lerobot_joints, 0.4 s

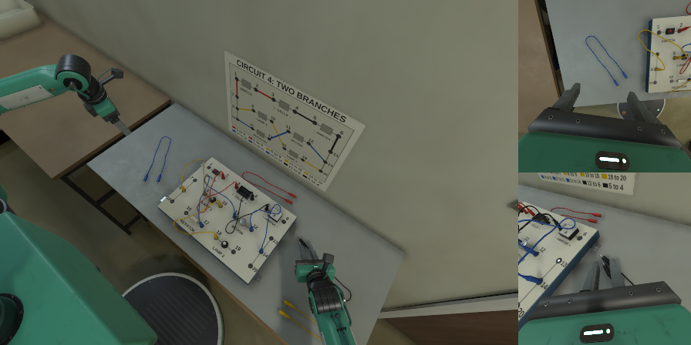R joints 63 76 -92 115 62 -14 -170, 571 -308 58, 63 52 -58, 64 -77 0, 20. L joints 75 83 -60 122 -88 95 -156, 467 423 256, 17 -5 -98, -25 -97 0, 90. Torso joints 597. Base. Camera 262 -276 898, 45 28 -84, 61 -79 6
{"right_j1.pos": 63.3, "right_j2.pos": 75.9, "right_j3.pos": -91.6, "right_j4.pos": 114.8, "right_j5.pos": 62.4, "right_j6.pos": -13.7, "right_j7.pos": -169.6, "right_grip.pos": 18, "left_j1.pos": 75.5, "left_j2.pos": 82.6, "left_j3.pos": -60.1, "left_j4.pos": 121.7, "left_j5.pos": -87.6, "left_j6.pos": 94.7, "left_j7.pos": -156.0, "left_grip.pos": 82, "t1.pos": 596.9, "forward.pos": 0.0, "left.pos": 0.0, "turn_left.pos": 0.0}

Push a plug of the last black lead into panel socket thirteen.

{"right_j1.pos": 95.4, "right_j2.pos": 71.2, "right_j3.pos": -130.9, "right_j4.pos": 112.3, "right_j5.pos": 70.7, "right_j6.pos": -0.9, "right_j7.pos": -173.5, "right_grip.pos": 18, "left_j1.pos": 77.4, "left_j2.pos": 82.8, "left_j3.pos": -62.3, "left_j4.pos": 121.8, "left_j5.pos": -87.5, "left_j6.pos": 94.3, "left_j7.pos": -156.0, "left_grip.pos": 82, "t1.pos": 597.6, "forward.pos": 0.0, "left.pos": 0.0, "turn_left.pos": 0.0}
